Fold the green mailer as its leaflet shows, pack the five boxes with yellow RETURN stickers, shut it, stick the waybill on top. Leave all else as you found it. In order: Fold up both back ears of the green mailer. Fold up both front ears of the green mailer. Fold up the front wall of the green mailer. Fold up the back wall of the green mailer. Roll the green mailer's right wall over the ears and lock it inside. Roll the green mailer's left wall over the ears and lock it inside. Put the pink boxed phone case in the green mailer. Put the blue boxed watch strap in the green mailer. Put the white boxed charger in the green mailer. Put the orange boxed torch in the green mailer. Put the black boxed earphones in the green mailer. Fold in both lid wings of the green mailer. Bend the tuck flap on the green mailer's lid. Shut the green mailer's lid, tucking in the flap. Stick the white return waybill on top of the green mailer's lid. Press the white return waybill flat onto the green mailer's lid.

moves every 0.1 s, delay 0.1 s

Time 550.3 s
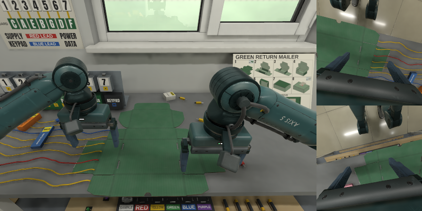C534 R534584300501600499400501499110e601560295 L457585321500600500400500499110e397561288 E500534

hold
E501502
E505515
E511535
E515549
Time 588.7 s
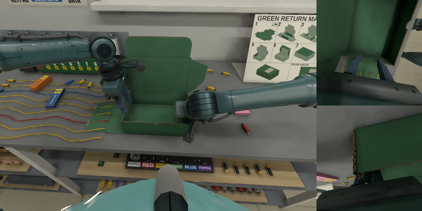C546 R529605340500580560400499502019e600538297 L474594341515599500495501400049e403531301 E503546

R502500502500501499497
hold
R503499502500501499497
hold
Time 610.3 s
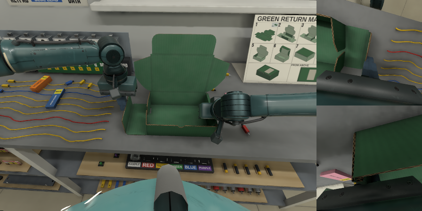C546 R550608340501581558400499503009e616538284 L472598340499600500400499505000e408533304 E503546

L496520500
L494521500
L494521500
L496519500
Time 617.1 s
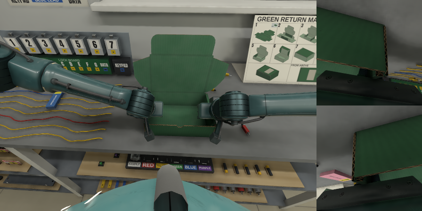C546 R549608340501582558400499504009e615538285 L493607345502580560400500503010e422536310 E503546

hold
L501501502
hold
R500500500 L500500500500500500500
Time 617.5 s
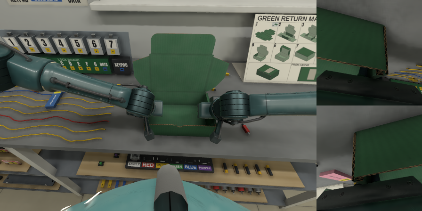C546 R549608339501582558400499504009e615538285 L493606345501580560400500503010e422536310 E503546

hold
hold
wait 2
R500500500500500500519 L500500500500500500519
hold
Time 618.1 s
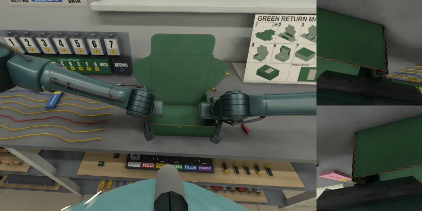C546 R549608339501582558400499504009e615538285 L493606345502581559400500503009e422536310 E503546

R500501500
hold
hold
hold
R501496501501500500500 L500501500501501500500
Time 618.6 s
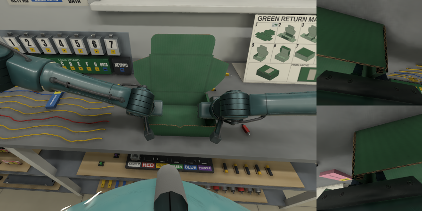C546 R549607339501582558400499503028e615538285 L493606345502581559400500503028e422536310 E503546

R502487501502499500500 L500499499501502500500
R502474501 L499489499
R501463500 L499472500
R506459502497500500500 L495459501500500501500
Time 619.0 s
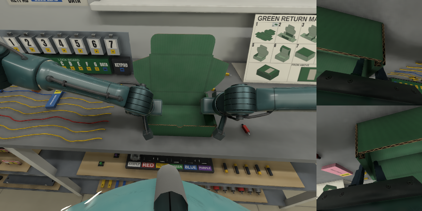C546 R550600340501581559400499502028e617535283 L493603344503580560400500504028e421535309 E503546

R518462504492500500500 L488456503497499501500e486473491
R533475508487499500540 L475467507494499500500e474478485
R546493510484499500540 L458485511491498500500e463490480
R552509512482499500540 L448500513490498500527e459500477
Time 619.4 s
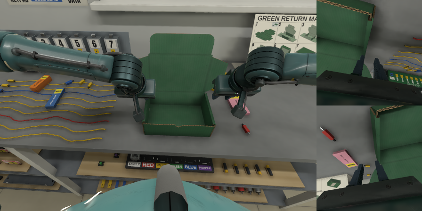C546 R559587342500588548400499502039e621527277 L485587346502583555400500504028e414525306 E503546

R554515513482498500535 L444506514490498501500
R548517516481498500500 L445508513490498501500
R539517521481498499500 L446508513491498500500
R526516523481498499500 L445508513491498500500
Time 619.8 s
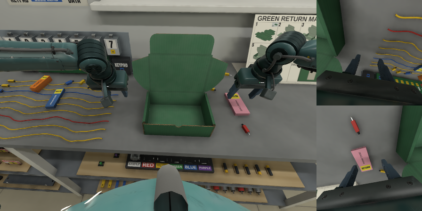C546 R580593348499597523400499500075e624529274 L462590352500591542400500501055e398527296 E503546

R514514522483499499500 L444508513491498500500e479505480
R504512517488499499500 L445508512490498500500e484502483
R500512511494499499500 L445507512490498500500
R500509506498500499500 L445507512491498501500
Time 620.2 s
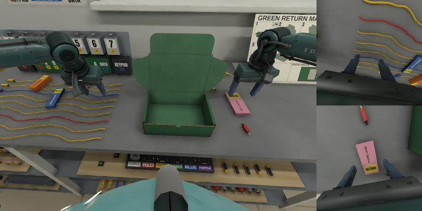C546 R585598356499600501400499497078e614531286 L439593356500596529400500498055e389528287 E503546

L445506513491498500500
R500501501500500500500 L444507512491498500500
R500501500 L444507512491498500500e502503504
L448507511491498500500e505502506
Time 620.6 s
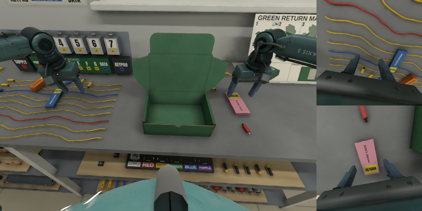C546 R585600358500600500400500497078e611532288 L415595361499599516400500495055e386531284 E503546

R500500500 L453506511492499500500e509503512
L458505510492499501500
L466504508493498501500
L474504506495498500500
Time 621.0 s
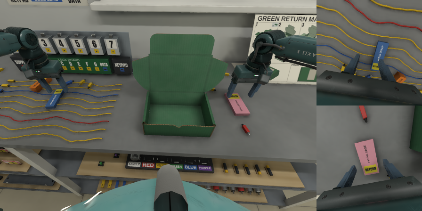C546 R585600357500600500400500497078e611533288 L396598365500600503400500493055e389533288 E503546

L481504504
L488502503
L495501501500500501500
L499500501
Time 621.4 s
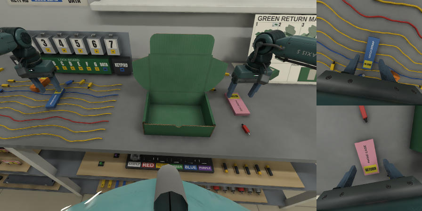C546 R585600357500600500400500497078e611533288 L389600367500600500400500492055e393535292 E503546

hold
hold
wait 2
R501499500
hold
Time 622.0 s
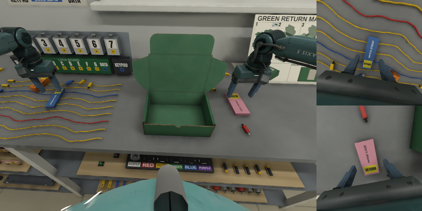C546 R585600357500600500400500497078e611533288 L389600367499600500400499492055e393535292 E503546

hold
hold
R501505499500500500496
R502511498500501499500
R503516498
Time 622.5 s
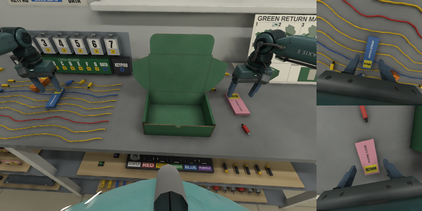C546 R585601357499600500400499497078e612533288 L389600367499600500400499492055e393535292 E503546

R502518499
R501517499
R500514500
R500510500
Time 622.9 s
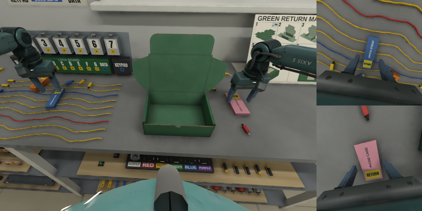C546 R586607357500600500400500498074e612536288 L389600367499600500400499492055e393535292 E503546

R500507500
R500503500
hold
R500500500500500500475
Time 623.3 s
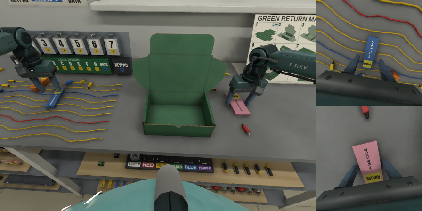C546 R586611357500600500400500498074e611537288 L389600367499600500400499492055e393535292 E503546

hold
hold
hold
hold
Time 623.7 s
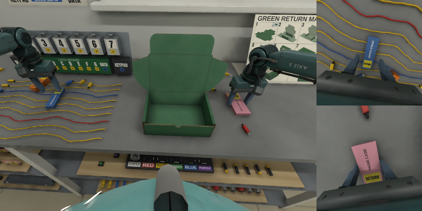C546 R586611357500600500400500498058e611537288 L389600367499600500400499492055e393535292 E503546

hold
hold
R500500500500500500492
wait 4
R500490500
R500480498
R499474489
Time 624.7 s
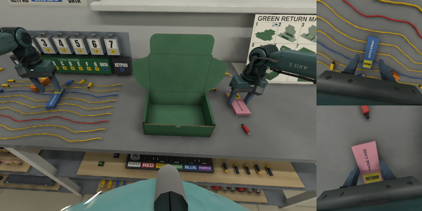C546 R586610357500600500400500498056e612537288 L389600367499600500400499492055e393535292 E503546

R497475477499501500500e515483484
R492477466
R485480459499501501500
R475482460499501501500
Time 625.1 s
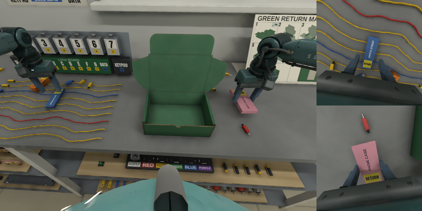C546 R584599348501600500400501499056e617531282 L389600367499600500400499492055e393535292 E503546

R466482466500502501500
R458482475
R453482484499501500500
R450483492e479485520
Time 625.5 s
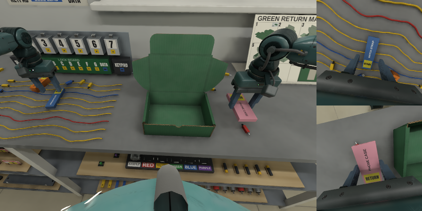C546 R572591334500600501400500501056e621527277 L389600367499600500400499492055e393535293 E503546

R448485497499501501500
R448486501500501501500
R448488504
R448490507
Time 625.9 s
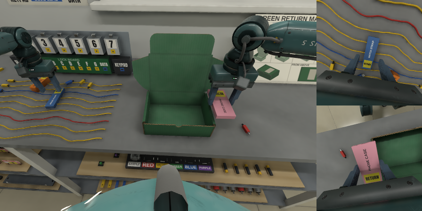C546 R551585332500600499400500502056e610522287 L389599367499600500400499492055e393535292 E503546

R448493508500501501500
R448495509e458494522
R449498509500501500500
R452501509
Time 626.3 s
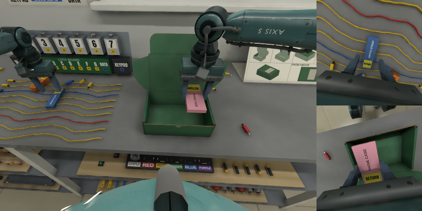C546 R529582335500600499400500503056e594519297 L389599367499600500400499492055e393535292 E503546

R458505508500501501500
R467508506501501501500
R475511504
R486513502
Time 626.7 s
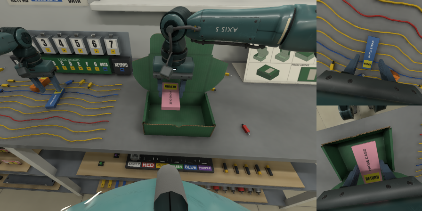C546 R512583338500600499400500505056e578521303 L389600367499600500400499492055e393535292 E503546

R494512501
R498507500
hold
R500500500
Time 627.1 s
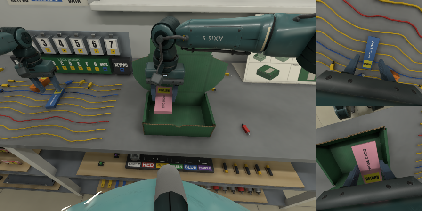C546 R508588338500600500400500505056e574523304 L389600367499600500400499492055e393535292 E503546

hold
R500501501
R499508503
R498517505
R499527505
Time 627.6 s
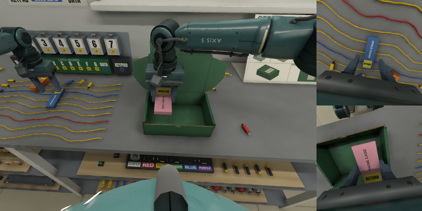C546 R507590339500600500400500505056e574524305 L389600367499600500400499492055e393535292 E503546

R500534503
R500534501
R500528500
R500521500
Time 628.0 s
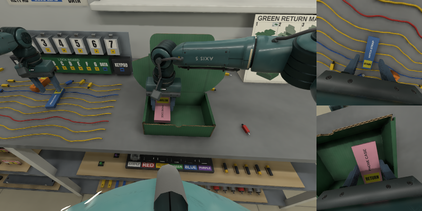C546 R507603340500600499400500505056e572531306 L389600367499600500400499492055e393535292 E503546

R500515500
R500510500
R500507500
hold
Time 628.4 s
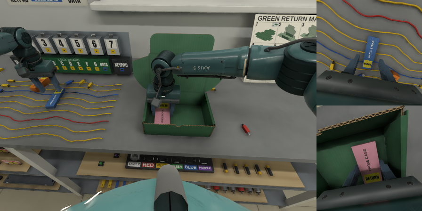C546 R507609340500600500400500505056e571535306 L389600367499600500400499492055e393535292 E503546

hold
R500501500500500500500
hold
R500501500500500500514
R500501500500500500509
hold
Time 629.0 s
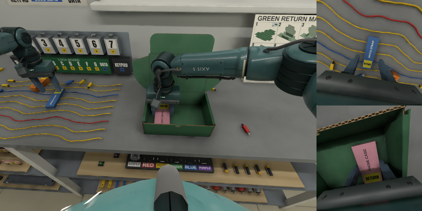C546 R507610340500600500400500505060e571535306 L389600367499600500400499492055e393535292 E503546

hold
R500498500e499496500
R500489500e501490499
R500478500
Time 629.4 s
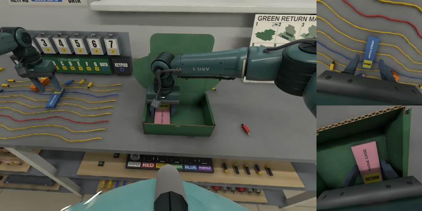C546 R507610340500600500400500505065e571534306 L389600367499600500400499492055e393535292 E503546

R500465500
R501457500
R507450500501502500500
R515449500503504500500
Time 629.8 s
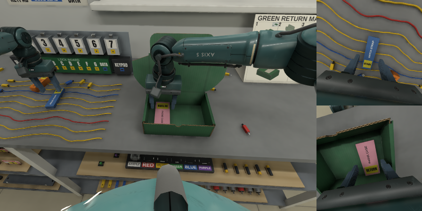C546 R507597340500600500400500505065e572527305 L389600367499600500400499492055e393535292 E503546

R526452500506507500500
R536456499507509499500
R543460499508509499500
R545462499507509498500e536477477
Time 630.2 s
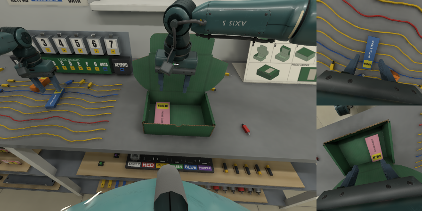C546 R517576340501600508401500514065e583516300 L389600367499600500400499492055e393535292 E503546

R546463499507508498500e533479476
R547463499507508498500e533483474
R547465498507508498500e531487474
R548465498506509497500e528489474
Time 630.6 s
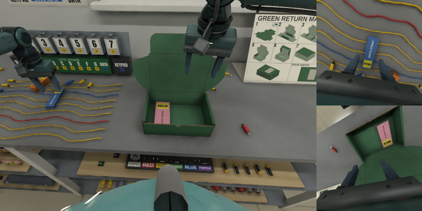C546 R537560340505598519403499526065e598508290 L389599367499600500400499492055e393535292 E503546

R547464498506509497500e525490474
R547464498506508497500e524492473
R548464497507508497500e521493474
R548464497507509497500
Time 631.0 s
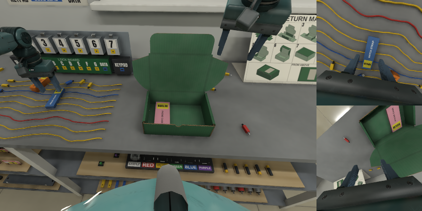C546 R556546339511596527407500538065e609503279 L389600367499600500400499492055e393535292 E503546

R548463498507509496500
R547464498506509496500
R543467499506508496500
R540470499506508496500
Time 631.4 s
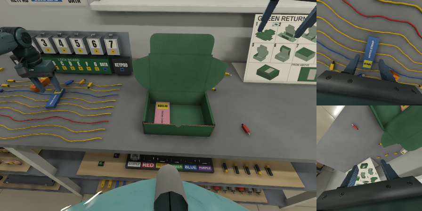C546 R576530339519592535413500549065e617502269 L389600367499600500400499492055e393535292 E503546

R534475499505508496500
R527481499504507496500
R520486499503504497500e502495492
R513491500502502498500
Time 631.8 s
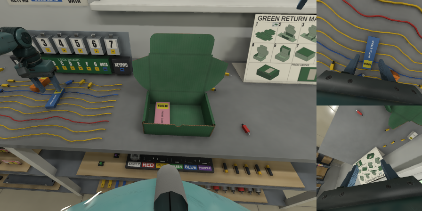C546 R591519338528588539419500558065e620501264 L389600367499600500400499492055e393535292 E503546

R507495500
hold
hold
R500499500
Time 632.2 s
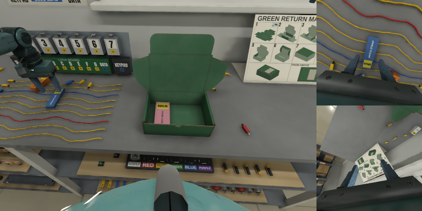C546 R594517338530587540420500559065e620500262 L389600367499600500400499492055e393535292 E503546

L500501500500500500496
R500500500 L500505500
L499511500500500499500
L499516501
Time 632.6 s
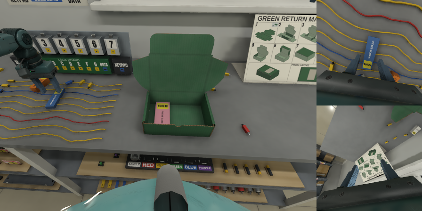C546 R594517338530587540420500559065e620500262 L389601367499600500400499492051e393536293 E503546

L500518501
L500516500500499500500
L500514499
L500510500
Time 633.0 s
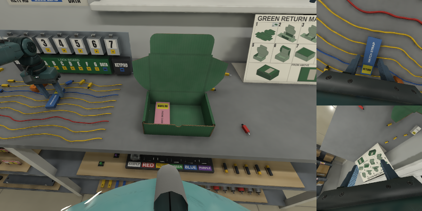C546 R594517338530587540420500559065e620500262 L388608367500600500400500491051e394539293 E503546

L500507500
L500503500
hold
hold
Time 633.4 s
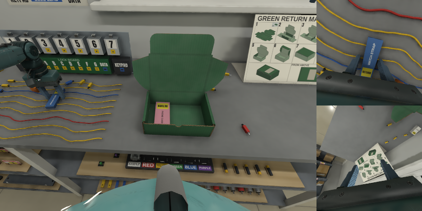C546 R594517338530587540420500559065e620501262 L388610367500600500400500491051e394541294 E503546

L500500500500500500475
hold
hold
hold
hold
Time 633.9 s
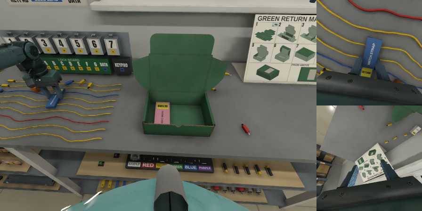C546 R594517338530587540420500559065e620501262 L388610367500600500400500491036e394541294 E503546

hold
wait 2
L500490500
L502480499
L513475494500501500500e492484492
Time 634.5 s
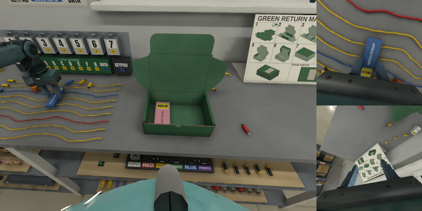C546 R594517338530587540420500559065e620500262 L388608367500600500400500491035e394540293 E503546

L527477487e488482488
L540482482500501500500e487486486
L547486478499502500500e490490488
L551488478e494492492
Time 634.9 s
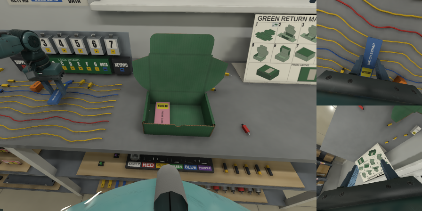C546 R594517338530587540420500559065e620501262 L401599361500600501400500493035e390534289 E503546

L552490478e498491496
L553491478500501499500
L553491479
L552492480499502500500
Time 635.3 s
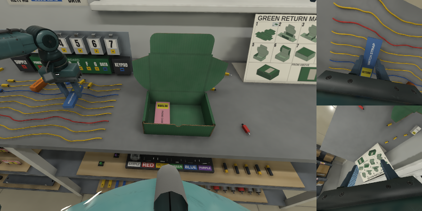C546 R594517338530587540420500559065e620500262 L423595352500600501400500495035e388530287 E503546

L553492481
L554493481e515492514
L554493483500501499500e519489516
L554493484500502499500
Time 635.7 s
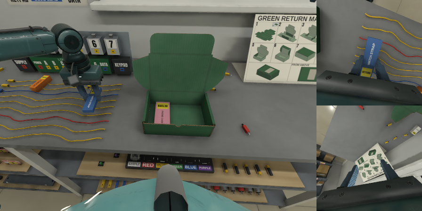C546 R594517338530587540420500559065e620500262 L445592345500600500400500496035e393528291 E503546

L553493485
L555493487500501500500
L555493489500501500500
L555493490500502500500e539493521
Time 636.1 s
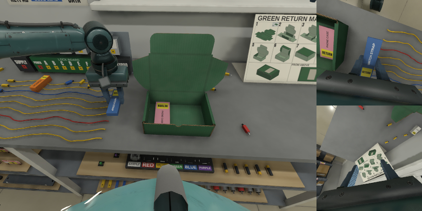C546 R594517338530587540420500559065e620500262 L469588339500600500400500498035e403524299 E503546

L555493492e541492519
L555494494500501499500e544494517
L556495496500502499500e547496515
L556495498
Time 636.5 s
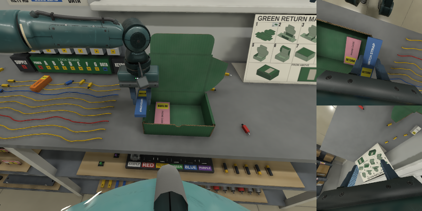C546 R594517338530587540420500559065e620500262 L492586336500600500400500500035e421521307 E503546

L557494499500502500500
L556496501
L555497503501501500500
L552499503501502500500e552504499
